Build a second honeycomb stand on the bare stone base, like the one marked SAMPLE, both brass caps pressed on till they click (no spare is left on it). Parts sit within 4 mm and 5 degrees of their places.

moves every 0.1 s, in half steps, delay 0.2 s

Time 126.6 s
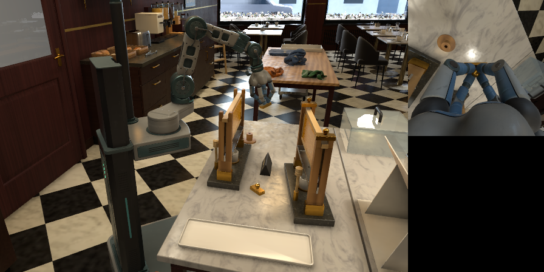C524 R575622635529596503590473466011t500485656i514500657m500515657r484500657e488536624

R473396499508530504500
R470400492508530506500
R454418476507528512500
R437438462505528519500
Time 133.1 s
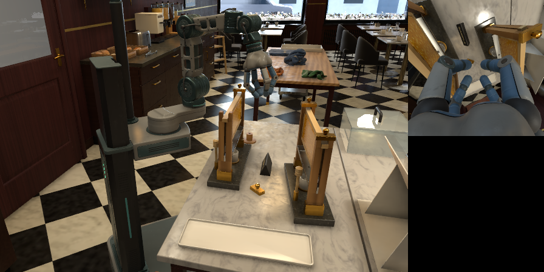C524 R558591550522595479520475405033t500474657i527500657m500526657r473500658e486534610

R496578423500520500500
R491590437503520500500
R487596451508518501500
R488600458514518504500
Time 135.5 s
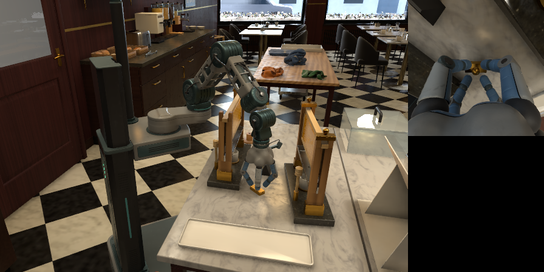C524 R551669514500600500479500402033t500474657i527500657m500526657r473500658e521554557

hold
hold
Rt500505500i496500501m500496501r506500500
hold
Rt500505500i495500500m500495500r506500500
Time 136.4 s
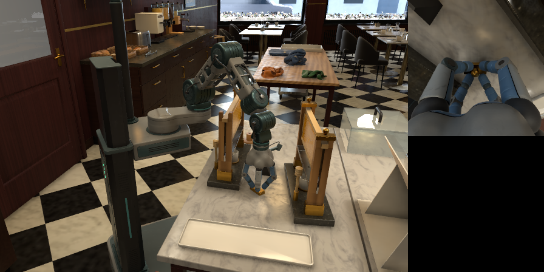C524 R551670513500600500479500402021t500480658i522500658m500521658r480500658e522555556

Ri494500500m500497500
Rt500503499i498500499m500497499r504500498
Rt500511495i488500493m500487493r517500493
Rt500516491i479500486m500478486r525500487
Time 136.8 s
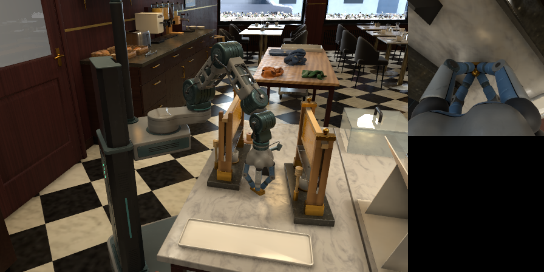C524 R551670513500600500479500402015t500482658i516500659m500516659r481500658e522555556

Rt500517490i476500485m500475484r526500485
Rt500516491
hold
Rt500517491i476500485m500475484r526500484
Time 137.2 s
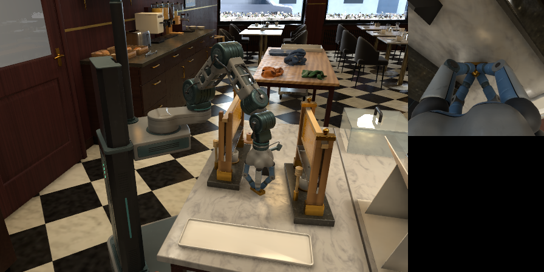C524 R551670513500600500479500402011t500484657i515500657m500515657r484500657e522555556

Rm500474484r527500484
Ri475500484m500474483
Rt500518490m500473482r528500483
Ri474500483
Ri473500482m499472481r529500482
Rt500519489m499471481
Ri472500481m499471480r530500481
R500490500t500520488m499470479r531500480
R500474503i471500480m499469479
R499454506t500521488i470500479m499469478r532500479
R502436512497496500500m499468478
R505422525495492497500t500521487i469500478m499467477r533500478
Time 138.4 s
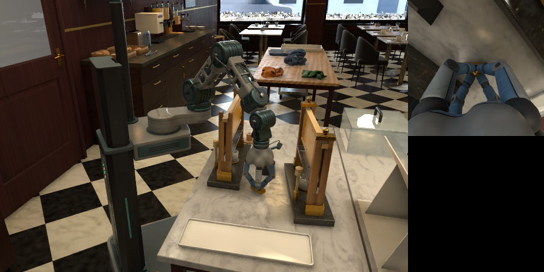C524 R551668513500600500479500402011t500485657i515500657m500515657r485500657e521554557

R506410539489490493500m499467477
R507404549485488489500
R508402553481488487500
R510404552480488485500
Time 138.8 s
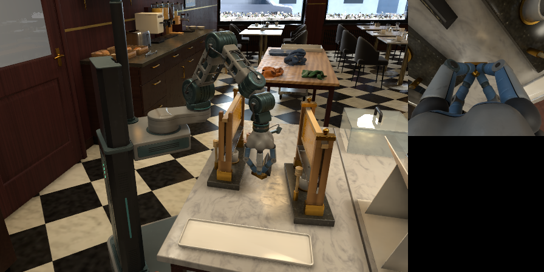C524 R552652518503600495484496401011t500485657i515500657m500515657r485500657e515545568

R510402552480486485500
R508402550483486489500
R508402550486486493500
R510404549491484495500
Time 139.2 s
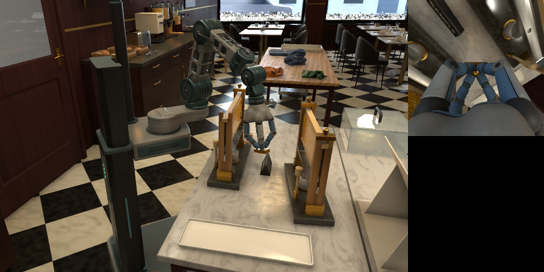C524 R554632529515597482492483402011t500485657i515500657m500515657r485500657e503536590

R513402549496484498500
R511402551498484501500
R513402549500484503500
R511402548500484503500
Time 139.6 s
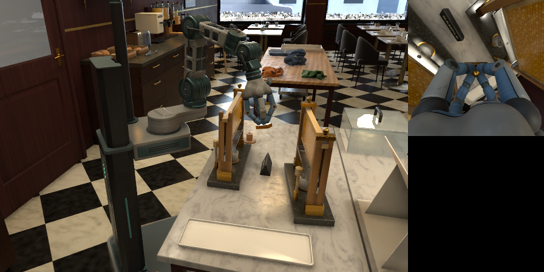C524 R556611539522595476502475403011t500485657i515500657m500515657r485500657e492534604

R511402548500484503500t500521488m499467476
R508404550500484503500
R501406551500484503500
R477422550500484503500
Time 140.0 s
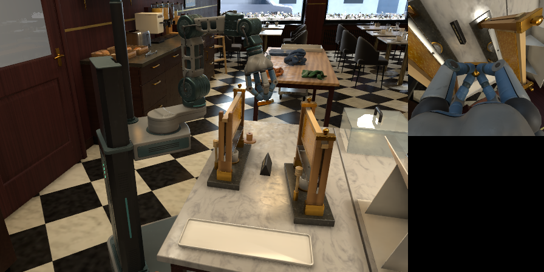C524 R558590550523595478513474404011t500485657i515500657m500515657r485500657e487534609

R442452546501484504500m499467476r533499478
R417482520503486510500i469499478m499467476r533499478
R411504478504486517500i469499478m499467476r533499478
R422518438506486523500i469499478m499467476r533499478
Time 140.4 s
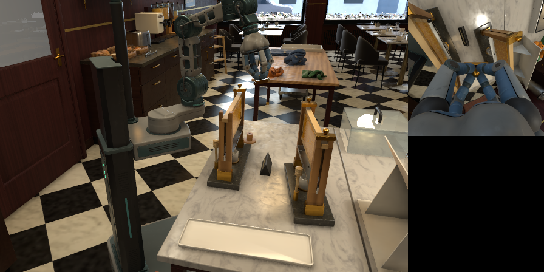C524 R553574561524595480525474407011t500485657i515500657m500515657r485500657e482534613

R434524415511486525500i469499478m499467476r533499478
R440524404513488525500i469499478m499467476r533499478
R439524399515488521500i469499478m499467476r533499478
R439524402516488516500i469499478m498467476r533499478
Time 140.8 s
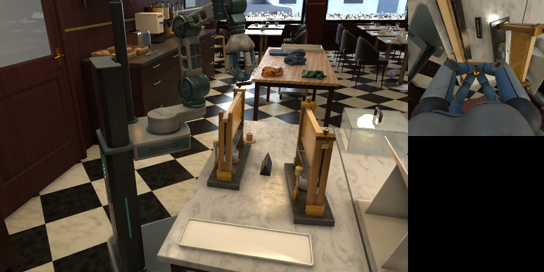C524 R536576552513598486538482409011t500485657i515500657m500515657r485500657e484534613

R441526408515488511500i469499478m498467476r533499478
R454536426509490508500i469499478m498467476r533499478
R473546455504494505500i469499478m498467476r533499478
R489542483i469499478m498467476r533499478
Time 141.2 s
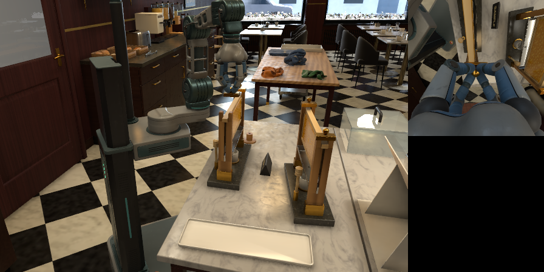C524 R524581532502600498547497412011t500485657i515500657m500515657r485500657e494534597

R497522497i469499478m498467476r533499478
Ri469499478m498467476r533499478
Ri469499478m498467476r533499478
Ri469499478m498467476r533499478
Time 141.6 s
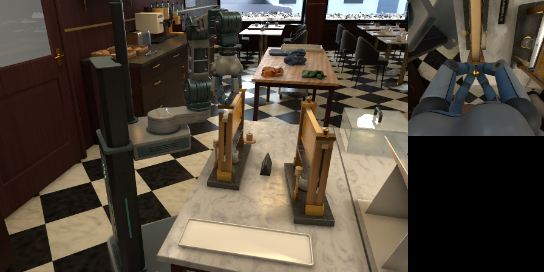C524 R520589526500600500550500413011t500485657i515500657m500515657r485500657e495534593

Ri469499478m498467476r533499478
R499502498i469499478m498467476r533499478
R499506498500498500500i469499478m498467476r533499478
R500510497i469499478m498467476r533499478
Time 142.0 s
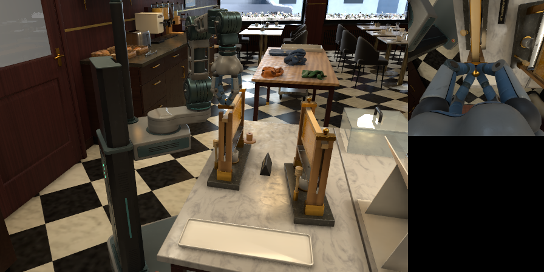C524 R520589526500600500550500413011t500485657i515500657m500515657r485500657e495534593

R502512499i469499478m498467476r533499478
R500512500i469499478m498467476r533499478
R498510501i469499478m498467476r533499478
R500508500i469499478m498467476r533499478
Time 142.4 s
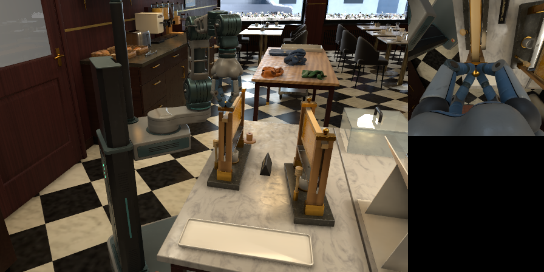C524 R520591526500600500550500414011t500485657i515500657m500515657r485500657e495534593

R500510500t499521488i469499478m498467476r533499478
R500510500t499521488i469499478m498467475r533499478
R500510500t499521488i469499478m498467475r533499478
R500510500t499521488i469499478m498467476r533499478
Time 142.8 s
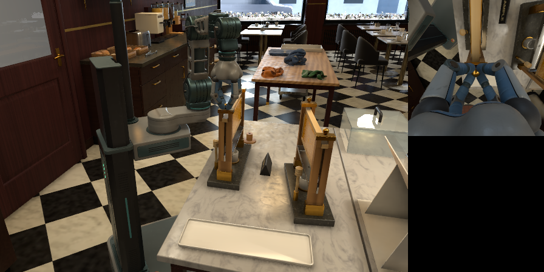C524 R520593526500600500550500414011t500485657i515500657m500515657r485500657e495534593

R500512500t499521488i469499478m498467476r533499478
R500510500t499521488i469499478m498467476r533499478
R500512500t499521488i469499478m498467476r533499478
R500514500t499521488i469499478m498467476r533499478
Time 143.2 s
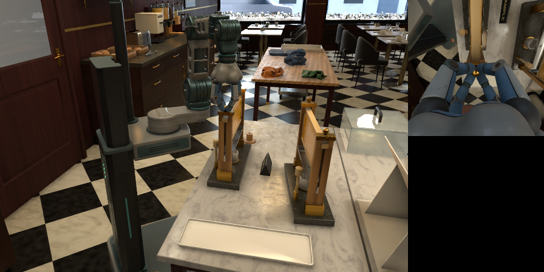C524 R520595526500600499550499414011t500485657i515500657m500515657r485500657e495534594

R500500500500500500500t499521488i469499478m498467476r533499478
Ri469499478m498467475r532499478
Rt499521488i469499478m498467475r533499478
Rt499521488i469499478m498467475r533499478
Rt499521488i469499478m498467475r533499478
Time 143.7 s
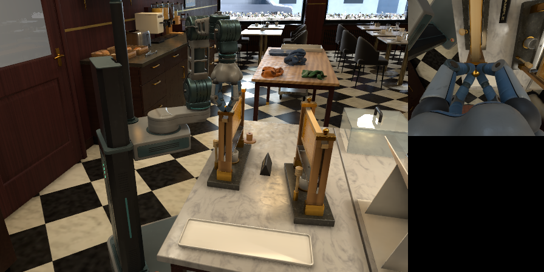C524 R520595526500600499550499414011t500485657i515500657m500515657r485500657e495534594

Rt499521488i469499478m497467475r533499478
Rt499516492i475499485m498474483r525499485
Rt500505498i491500496m499491496r509500496
Rt500499500i501500500m500501500r499500500
R500502500t500497500i503500500m500503500r497500500
Rt500495499i505500499m500505499r495500499
Rt500491499i509500499m500510499r491500499
Rt500493500i510500500r490500500
Rt500496501i506500501m500505501r495500501
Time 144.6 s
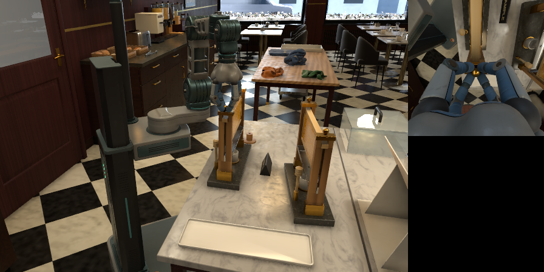C524 R520595526500600499550499414018t500481657i518500657m500518657r482500657e495534594

R500494500i501500501
R500472503t500501500i496500499m500496499r504500499
R497446505495500497500t500501500i499500500m500499500r501500500
R493434514484500493500
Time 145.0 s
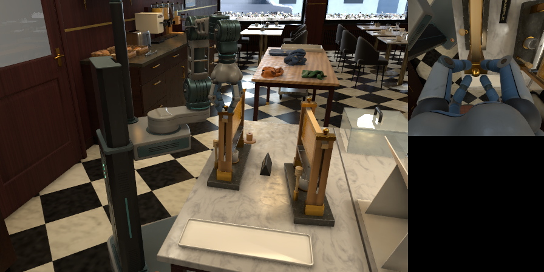C524 R520595526500600499550499414032t500474657i526500657m500526658r474500658e495534594

R489436525474500491500
R489444533470500489500m500501500
R487450534470500489500e461514582
R487456532475500489500
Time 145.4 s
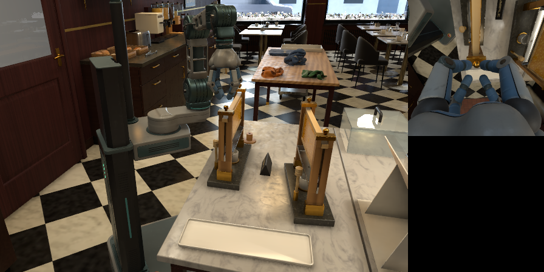C524 R519582528504599489550488414030t500475657i525500657m500524657r475500657e492534602

R488464526481500493500
R492480512489500496500
hold
hold
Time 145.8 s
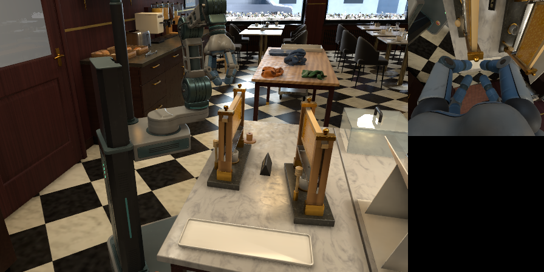C524 R517573535512595470548468418031t500475657i525500657m500525657r475500658e485536617

hold
hold
hold
hold
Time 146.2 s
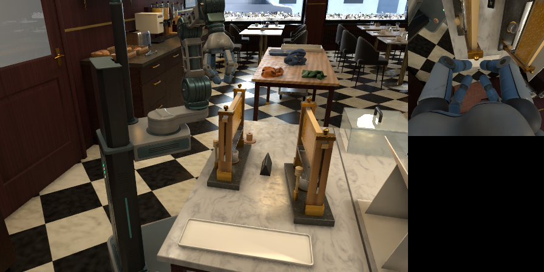C524 R516572535512594469548467419031t500475657i525500657m500525657r475500658e485537618

hold
hold
hold
hold
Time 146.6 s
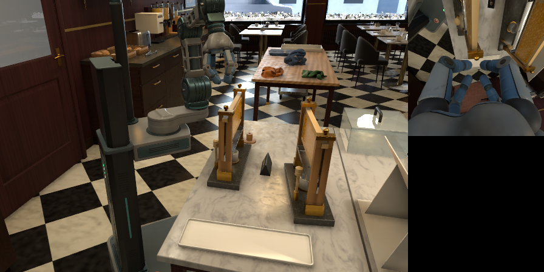C524 R516572535512594469548467419031t500475657i525500657m500525657r475500658e485537618

hold
hold
hold
hold
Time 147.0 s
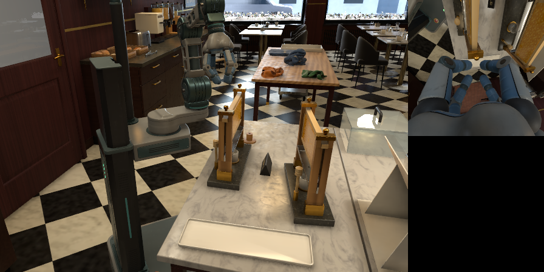C524 R516572535512594469548467419031t500475657i525500657m500525657r475500658e485537618

done
